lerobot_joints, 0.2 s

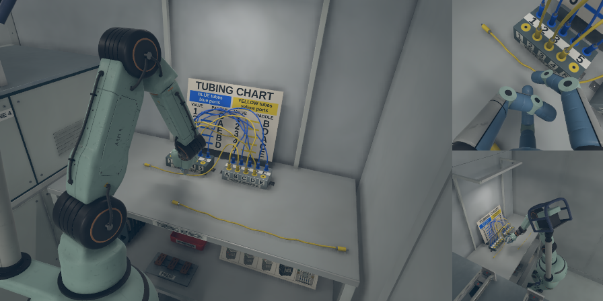R joints 18 14 133 101 38 -31, 453 -3 93, 59 41 -70, 29 -91 -29, 24, tips 0 29 103, 13 7 146, -14 8 146. Torso joints 252. Base. Camera -447 -423 712, 84 22 -49, 28 -96 4
{"j1.pos": 17.9, "j2.pos": 13.6, "j3.pos": 133.5, "j4.pos": 101.3, "j5.pos": 37.8, "j6.pos": -31.0, "grip.pos": 17, "thumb_x.pos": 0.0, "thumb_y.pos": 29.0, "thumb_z.pos": 102.5, "index_x.pos": 13.0, "index_y.pos": 7.3, "index_z.pos": 146.4, "middle_x.pos": -13.7, "middle_y.pos": 7.9, "middle_z.pos": 146.2, "t1.pos": 252.5, "forward.pos": 0.0, "left.pos": 0.0, "turn_left.pos": 0.0}

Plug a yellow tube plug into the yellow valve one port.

{"j1.pos": 14.4, "j2.pos": 15.6, "j3.pos": 129.5, "j4.pos": 92.4, "j5.pos": 38.3, "j6.pos": -4.9, "grip.pos": 17, "thumb_x.pos": 0.0, "thumb_y.pos": 28.9, "thumb_z.pos": 102.6, "index_x.pos": 13.4, "index_y.pos": 6.7, "index_z.pos": 145.9, "middle_x.pos": -13.6, "middle_y.pos": 7.9, "middle_z.pos": 146.2, "t1.pos": 252.5, "forward.pos": -0.1, "left.pos": 0.1, "turn_left.pos": 0.0}
